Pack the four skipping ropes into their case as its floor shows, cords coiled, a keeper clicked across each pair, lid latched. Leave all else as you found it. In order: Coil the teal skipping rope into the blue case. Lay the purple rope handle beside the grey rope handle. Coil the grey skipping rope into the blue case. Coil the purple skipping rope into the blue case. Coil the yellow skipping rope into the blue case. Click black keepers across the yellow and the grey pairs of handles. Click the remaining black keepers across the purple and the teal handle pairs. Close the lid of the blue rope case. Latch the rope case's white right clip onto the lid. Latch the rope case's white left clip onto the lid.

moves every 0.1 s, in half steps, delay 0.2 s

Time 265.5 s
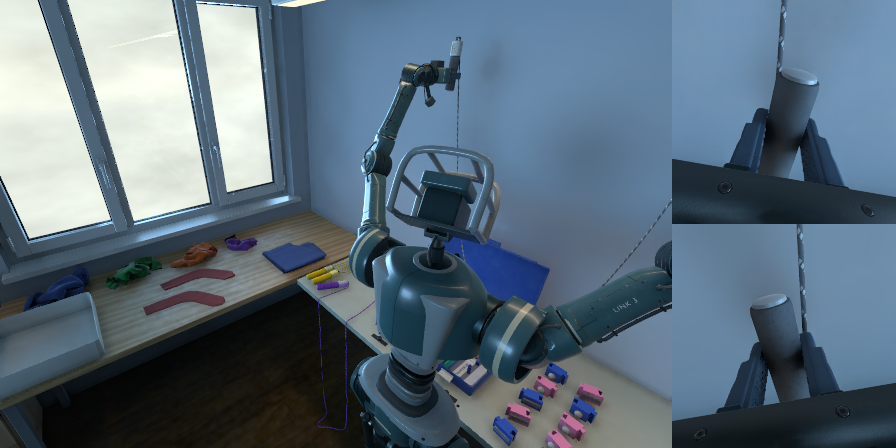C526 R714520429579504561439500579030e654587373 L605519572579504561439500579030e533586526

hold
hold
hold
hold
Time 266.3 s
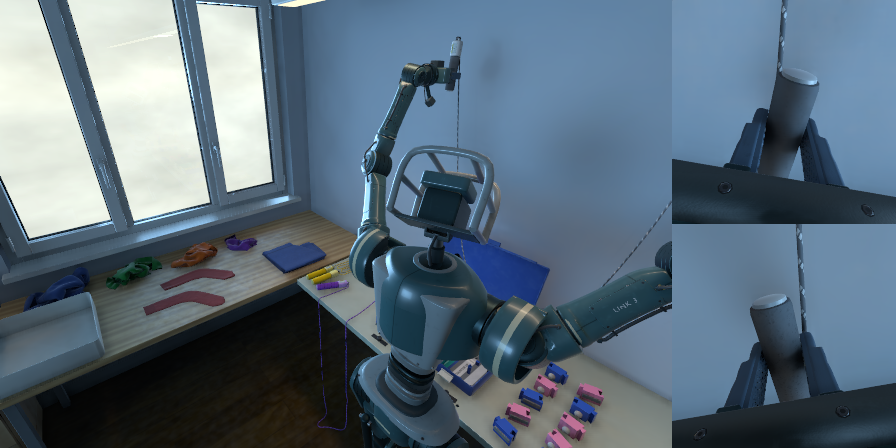C526 R714520429579504561439500579030e654587373 L605519572579504561439500579030e533586526

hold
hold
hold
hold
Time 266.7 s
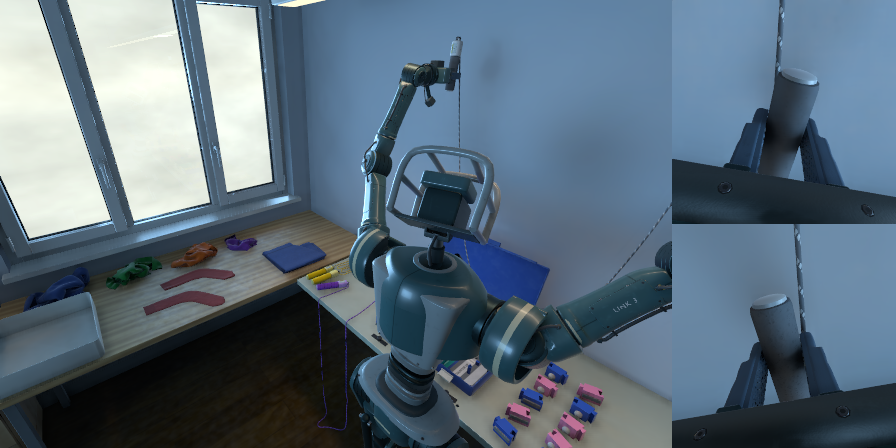C526 R714520429579504561439500579030e654587373 L605519572579504561439500579030e533586526

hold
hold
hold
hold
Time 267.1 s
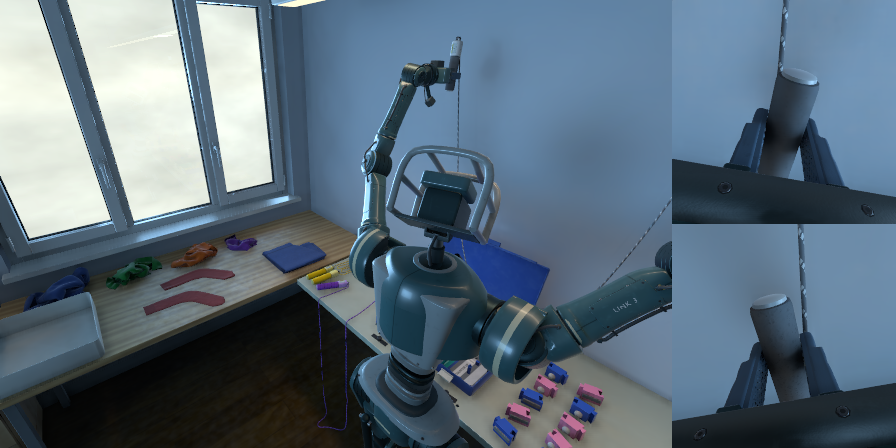C526 R714520429579504561439500579030e654587373 L605519572579504561439500579030e533586526

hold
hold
R496500503 L503500495
R483500519500498500500 L518500475500504500500
R465500538500494500500 L537500454500508500500
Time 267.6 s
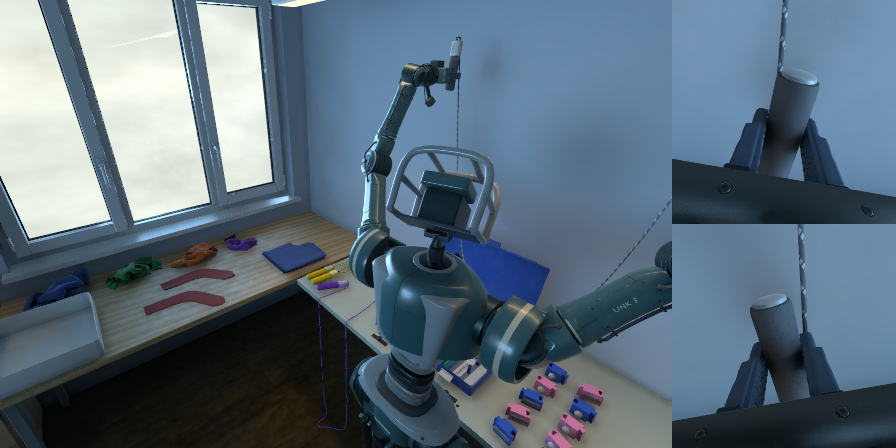C526 R714520429579504561439500579030e654587373 L605519572579504561439500579030e534586526

R448500559500492500500 L551498436500510500500
R438500572500490500500 L557498424500510500500
R432502583500488500500 L560500416500510500500
R427502590500488500500e489488534 L563500411500512500500e526488482
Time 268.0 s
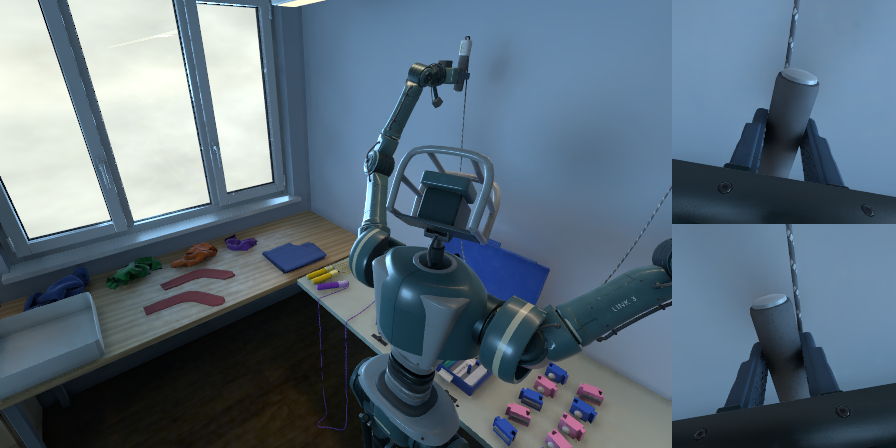C526 R706520439576504565435500576030e654586376 L613519561582504557443500582030e538585525

R424504595500488500500e483484537 L567498407500514500500e529484475
R421502593500486500500 L567498407500514500500e534484472
R424502595498486500500 L567500407500512500500e538486470
R427504592498488500500 L566500413500512500500e538486468
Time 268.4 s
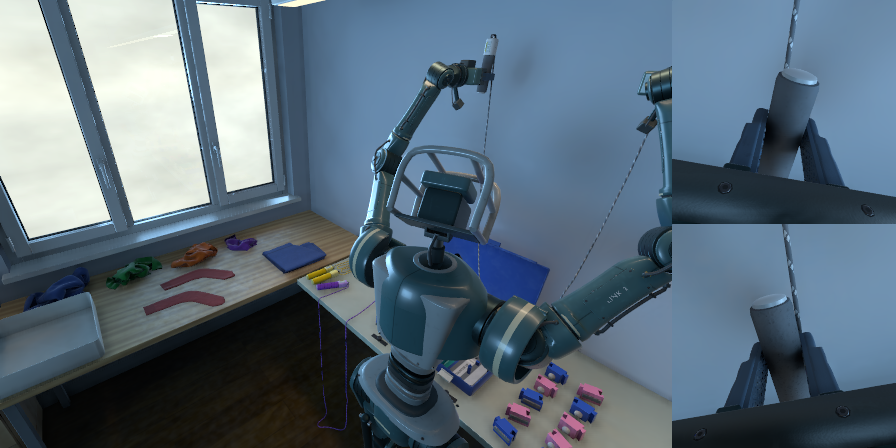C526 R690521458570504571429500570030e651584385 L627519542587504549451500587030e544582520

R430506586500490500500 L559500422500512500500
R437506576500490500500 L548498432500510500500
R447506565500492500500 L540498443500508498500
R456506553500494500500 L532498457500506498500
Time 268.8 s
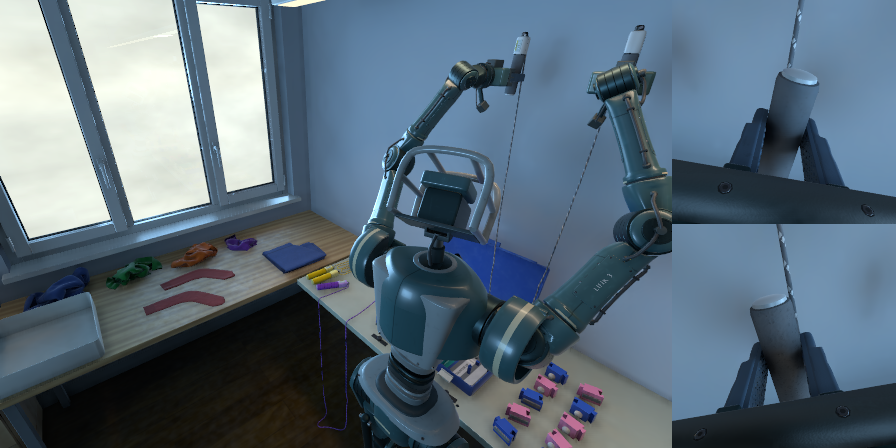C526 R674522478564505577423500564030e645581396 L641519524591505542458500591030e552580513

R467508537498496502500 L519500477
R478514526 L509500491
R486522514496500503500 L504500499
R493528509494500503500
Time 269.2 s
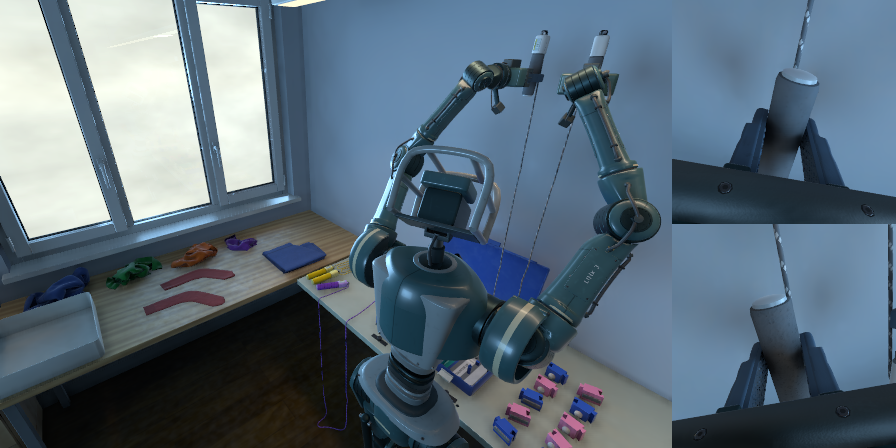C526 R665523488560506579420500561030e642580401 L646519516592504538462500592030e556579510

R499520504 L502500502
hold
hold
hold
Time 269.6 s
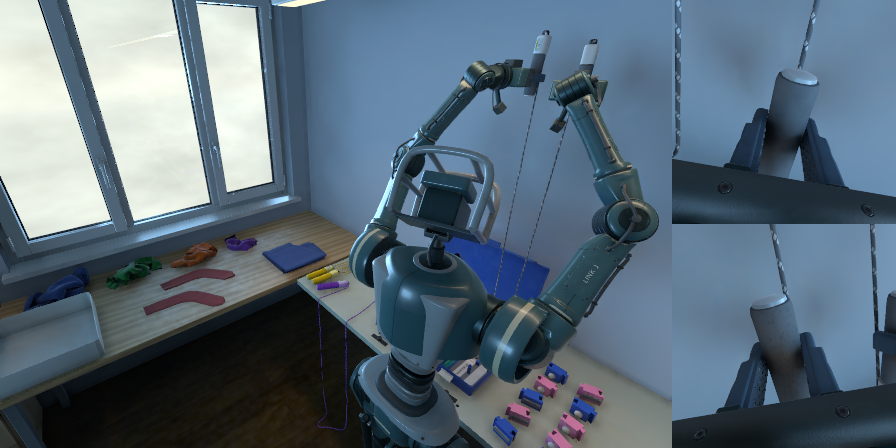C526 R664528490560509579420500561030e644581402 L647519516592504538461500592030e556579510

hold
hold
hold
hold
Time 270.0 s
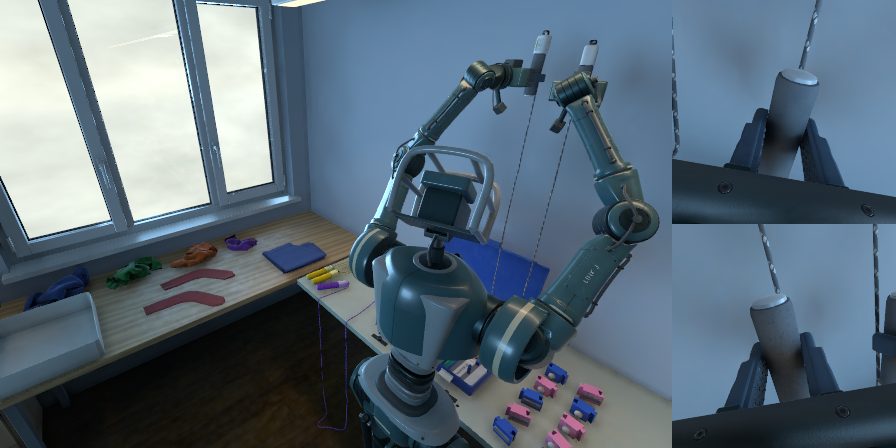C526 R664528490560509579420500561030e644581402 L647519516592504538462500592030e556579510

hold
R492512501498500502500 L494500503
R486526502497500505500 L489500506
R482540503495500505500e512506488 L485500510500500502500
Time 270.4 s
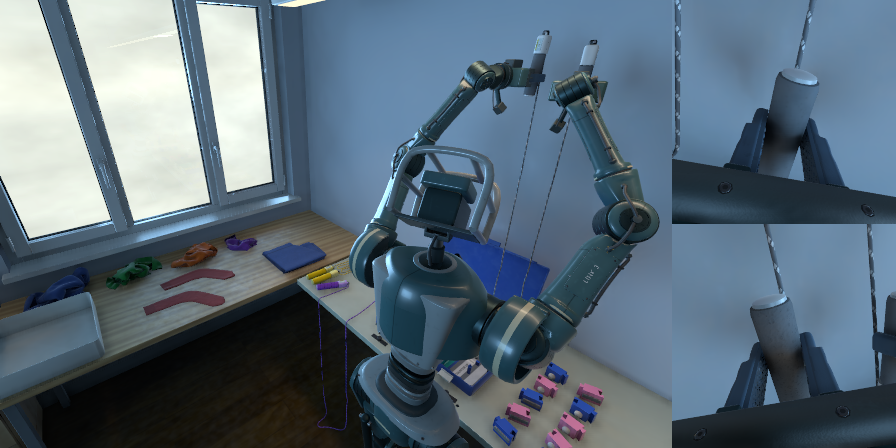C526 R664528490560509579420500561030e644581401 L647519516592504538461500592030e556579510

R480548503493500505500 L486500512
R476556502491500505500 L483498511
R476560504491500507500 L483500509
R478560503491500507500 L487500506
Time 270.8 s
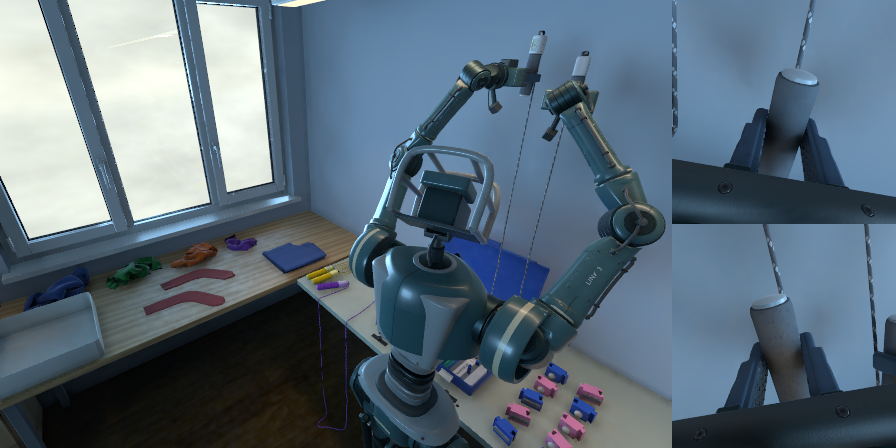C526 R660537491560515579420500561030e647583399 L644519518592505539461500592030e554579512

R480560501491500507500 L490500503
R482556499491500507500 L494500499
R484554498491500507500e509508495 L495500497
R482554499491500507500 L495498495
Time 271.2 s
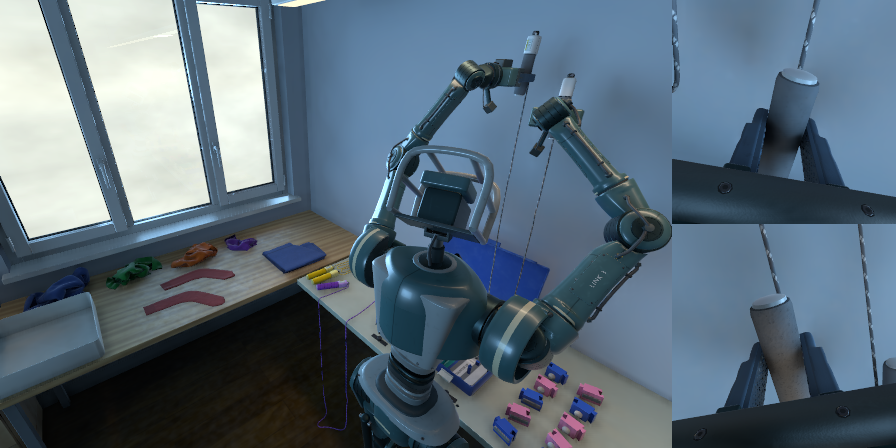C526 R655550491559523577421500561030e650586399 L641519519592505539461500592030e552580513

R481552497491500505500 L495498495
R483552497491500505500 L497500494
R485554496491500507500 L497500496
R487556496491500507500 L499500496
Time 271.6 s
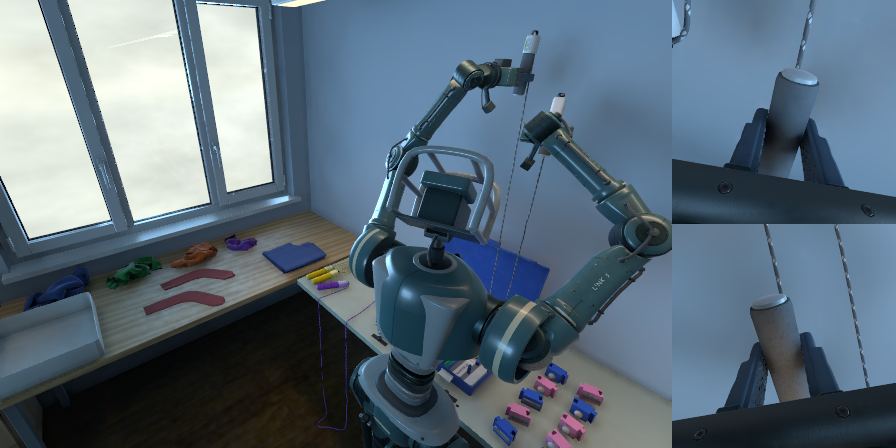C526 R651562490558531575421500561030e653589398 L640519518592505538461500592030e552580513

R487556496491500507500 L499500494
R489556496491500507500e512512496 L499500494
R491554493491500507500e511510494 L499500496
R493554493491500507500e514514496 L501500496
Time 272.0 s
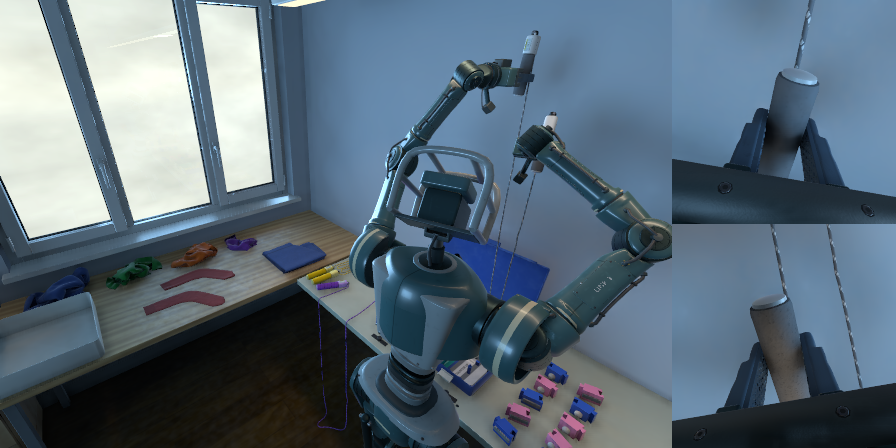C526 R648576489556540573421500561030e655592398 L640519517592505539461500592030e552580513

R493556493491500507500e514516498 L503500495
R495556493491500505500e512518498 L505500495
R495556493491500505500e512518498 L503500495
R495554493491500507500e512518498 L503498495
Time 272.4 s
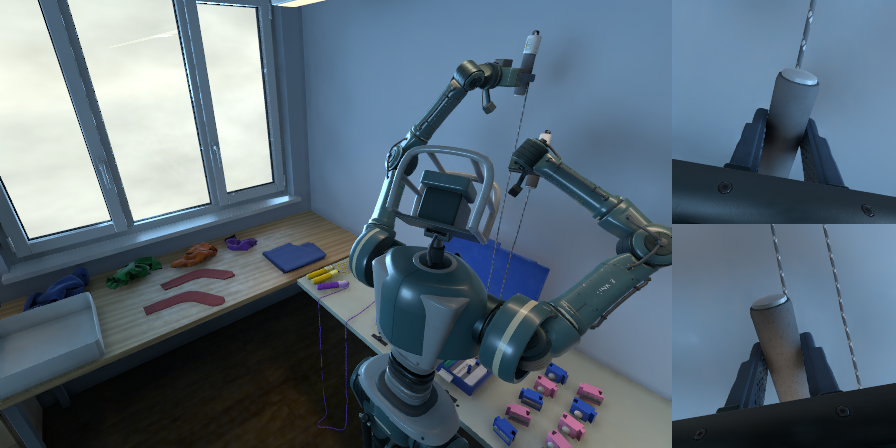C526 R646586488554546570421500561030e658595397 L640519516592505539461500592030e552579513

R495556493491500507500e512518500 L503498495
R495556495491500507500e512518500 L503500495
R495556495491500507500 L503500493
R495556493489500508500 L503500493
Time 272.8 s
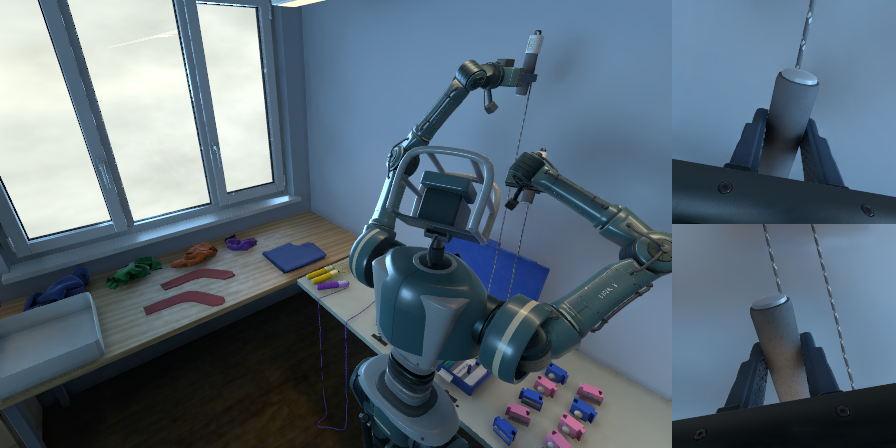C526 R645599486551553567421500561030e661599397 L641519515592505539461500592030e553579512

R495558493489500508500 L503500495
R495558493491500507500 L503500495
R495558495491500507500 L504500497
R495558495491500507500 L504500497
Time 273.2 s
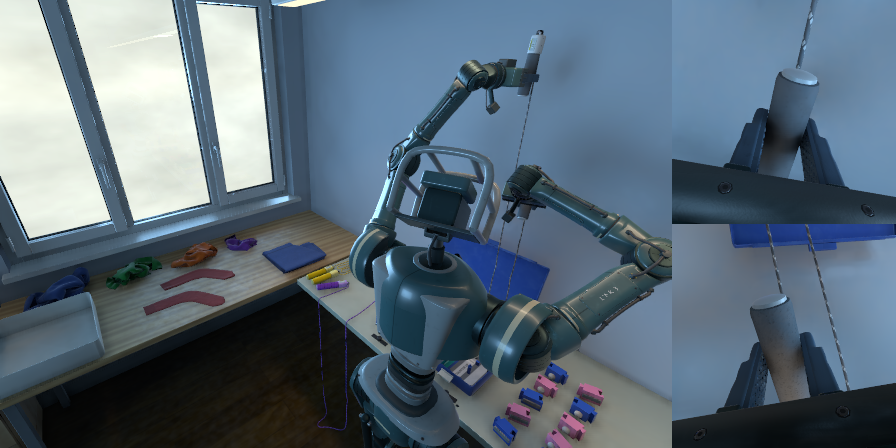C526 R644611485548561563421500561030e664604398 L642519514592505539461500592030e553579511

R495558493489500508500 L502500498
R495560493489500508500e510518498
R497558494491500507500 L500498498
R497560494491500507500 L500498498
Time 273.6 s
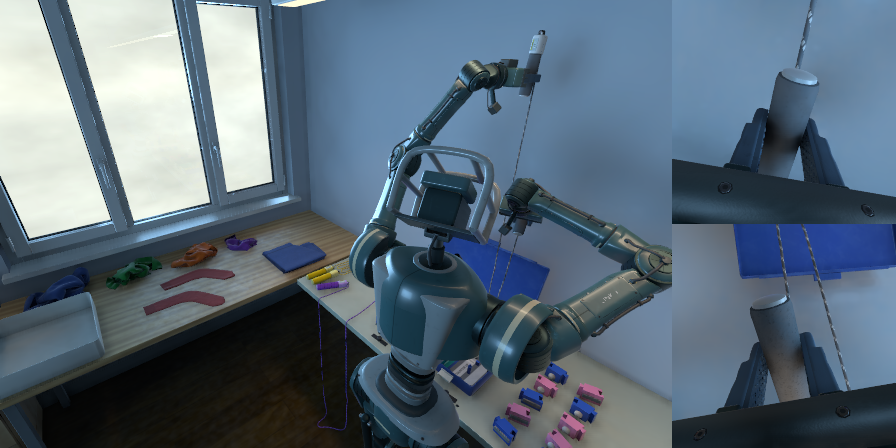C526 R643624484544568558421500561030e666608398 L643519514592505538461500592030e553579511

R495560495491500507500 L502500498
R495562495491500507500
R495562495491500507500 L502500498
R497562494491500507500
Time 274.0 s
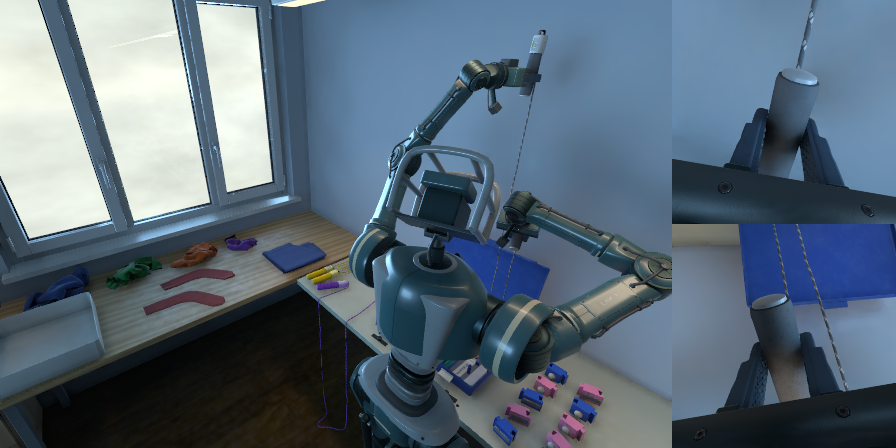C526 R642637482541574553421500561030e668614399 L643519513592505539461500592030e554579511

R497562494491500505500
R497564496491500505500e508526501
R495566497491498507500e506522499 L500500500
R495566495489500510500e506526501
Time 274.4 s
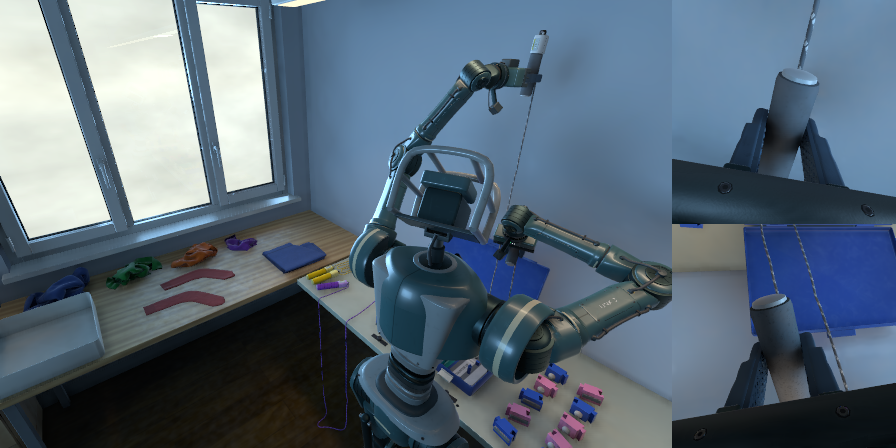C526 R641653481536580547421500561030e670620400 L643519513592505539461500592030e554579511

R495566495489502508500e505530507 L502500498
R493570497489502508500 L502500498
R493570497489502508500
R493570497489504510500 L502500498
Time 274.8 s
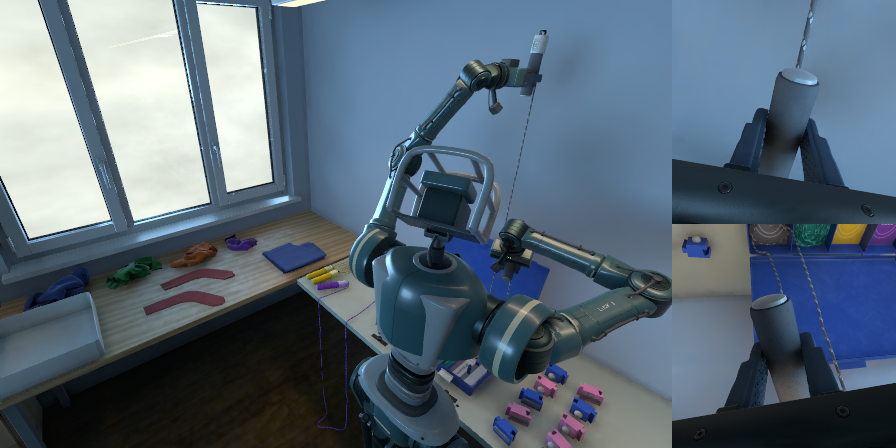C526 R640666480532585541421500561030e671627401 L643519513592505539461500592030e554579511

R494572499491506509500
R492574499491506507500 L502498498
R492574499489506508500 L502498498
R492574501489506510500
